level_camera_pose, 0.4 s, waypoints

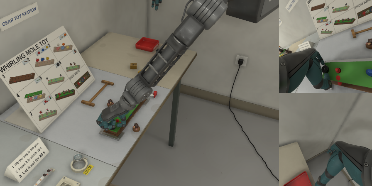R 95 662 1745, -20 95 -25, -13 22 97, 72, tips 15 -12 123, 16 105 124, 6 44 75, -10 40 66. L -99 838 897, 0 100 0, 99 0 13, 20, tips 17 -23 106, 17 -71 108, 6 -44 72, -10 -40 64. Base. Camera 862, 1 59 80, 100 -1 0
R524665686480595475487522597072t500500500i500500500m500500500r500500500 L475710474500600500599500513020t500500500i500500500m500500500r500500500 B500500500

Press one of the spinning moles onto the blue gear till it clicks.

R524666686480595475487522597072 L474703476500600501599500512019i500499500m500500502r500500502
